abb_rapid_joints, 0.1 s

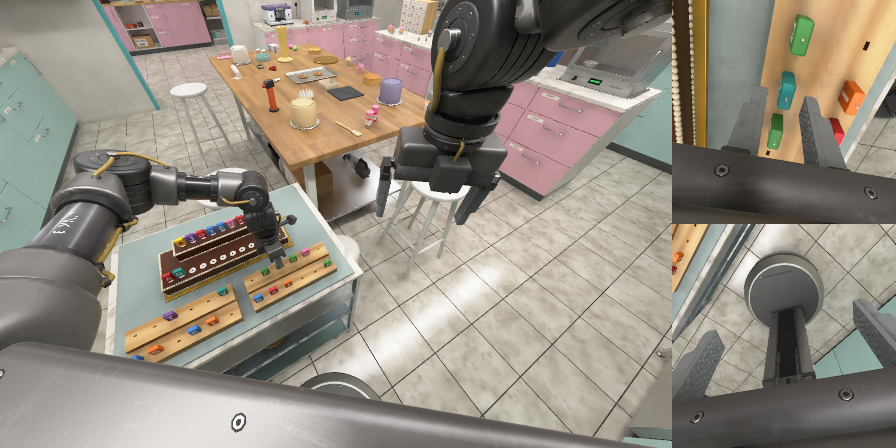R joints 156 9 -127 122 -34 44 -156, 377 -86 499, 0 0 -100, 0 -100 0, 110. L joints 81 34 -108 99 -68 -11 102, 486 256 105, 0 0 -100, -79 -61 0, 29. Torso joints 858. Camera 127 10 749, 64 9 -77, 13 -99 0
T_ROB_R: MoveAbsJ [155.8,8.5,-126.7,122.3,-34.4,43.7,-155.6], vmax, fine, tool0;
T_ROB_R: g_MoveTo 110.0;
T_ROB_L: MoveAbsJ [80.9,34.5,-108.4,99.3,-67.7,-11.1,101.8], vmax, fine, tool0;
T_ROB_L: g_MoveTo 28.9;
Set_torso [857.8];

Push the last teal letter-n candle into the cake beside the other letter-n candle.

T_ROB_R: MoveAbsJ [155.8,8.5,-126.7,122.3,-34.4,43.6,-155.6], vmax, fine, tool0;
T_ROB_L: MoveAbsJ [78.6,33.7,-109.1,97.1,-65.7,-12.4,100.3], vmax, fine, tool0;
